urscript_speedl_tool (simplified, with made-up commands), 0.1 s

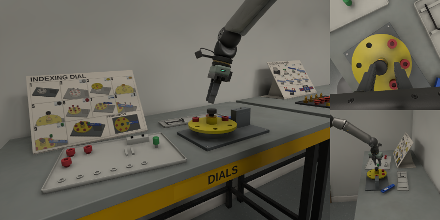R 162 118 675, -30 95 1, 3 0 100, 34. Camera 260, -1 22 98, 100 6 0

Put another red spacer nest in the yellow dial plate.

speedl(in_tool([0.241, -0.079, 0.057, -0.06, 0.12, 0.20]), a=5)
rq_move(170)
